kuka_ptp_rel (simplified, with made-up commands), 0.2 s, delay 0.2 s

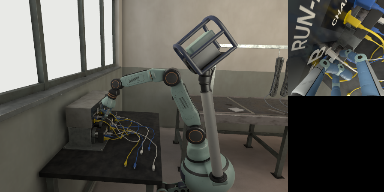R joints 9 6 87 8 48 168, 590 -69 169, 43 0 -90, -90 1 -43, 29, tips 0 28 102, 17 9 147, -17 10 146. Torso joints 45. Base. Camera 253 1047 599, 5 -97 -24, -100 -6 3

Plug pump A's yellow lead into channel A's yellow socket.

PTP_REL {A1 0.19, A2 -2.60, A3 1.85, A4 1.30, A5 1.01, A6 -3.00}
